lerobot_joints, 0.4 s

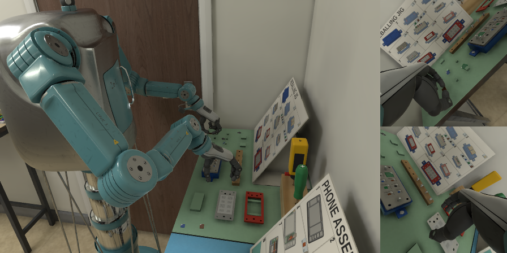R joints 38 31 -73 106 9 -74 69, 423 -97 71, 0 0 -100, 100 8 0, 64, tips 15 7 124, 21 86 125, 4 86 125. L joints 4 35 -18 97 35 -49 -1, 429 281 26, 1 0 -100, -94 34 -2, 4, tips 18 -33 106, 19 -60 108, 7 -44 67. Torso joints 459. Base. Camera 328 -820 624, 1 89 -45, 100 -4 -6
{"right_j1.pos": 38.0, "right_j2.pos": 30.8, "right_j3.pos": -72.8, "right_j4.pos": 106.1, "right_j5.pos": 9.0, "right_j6.pos": -73.7, "right_j7.pos": 69.1, "right_grip.pos": 67, "right_thumb_x.pos": 15.1, "right_thumb_y.pos": 7.0, "right_thumb_z.pos": 124.5, "right_index_x.pos": 21.3, "right_index_y.pos": 86.2, "right_index_z.pos": 125.4, "right_middle_x.pos": 3.9, "right_middle_y.pos": 86.3, "right_middle_z.pos": 125.3, "left_j1.pos": 3.5, "left_j2.pos": 35.2, "left_j3.pos": -18.3, "left_j4.pos": 97.1, "left_j5.pos": 34.6, "left_j6.pos": -48.9, "left_j7.pos": -1.5, "left_grip.pos": 4, "left_thumb_x.pos": 17.6, "left_thumb_y.pos": -32.9, "left_thumb_z.pos": 106.2, "left_index_x.pos": 18.5, "left_index_y.pos": -59.7, "left_index_z.pos": 107.9, "left_middle_x.pos": 6.6, "left_middle_y.pos": -43.7, "left_middle_z.pos": 67.3, "t1.pos": 459.2, "forward.pos": 0.0, "left.pos": 0.0, "turn_left.pos": 0.0}

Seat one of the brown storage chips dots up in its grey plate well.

{"right_j1.pos": 38.0, "right_j2.pos": 30.9, "right_j3.pos": -72.8, "right_j4.pos": 106.2, "right_j5.pos": 9.0, "right_j6.pos": -73.7, "right_j7.pos": 69.1, "right_grip.pos": 67, "right_thumb_x.pos": 15.2, "right_thumb_y.pos": 6.4, "right_thumb_z.pos": 124.5, "right_index_x.pos": 21.3, "right_index_y.pos": 86.4, "right_index_z.pos": 125.4, "right_middle_x.pos": 3.9, "right_middle_y.pos": 85.8, "right_middle_z.pos": 125.3, "left_j1.pos": 3.5, "left_j2.pos": 35.5, "left_j3.pos": -18.0, "left_j4.pos": 98.9, "left_j5.pos": 34.2, "left_j6.pos": -50.5, "left_j7.pos": -0.5, "left_grip.pos": 0, "left_thumb_x.pos": 17.6, "left_thumb_y.pos": -35.5, "left_thumb_z.pos": 104.8, "left_index_x.pos": 19.1, "left_index_y.pos": -56.1, "left_index_z.pos": 106.3, "left_middle_x.pos": 6.6, "left_middle_y.pos": -43.7, "left_middle_z.pos": 65.0, "t1.pos": 459.1, "forward.pos": 0.0, "left.pos": 0.0, "turn_left.pos": 0.0}
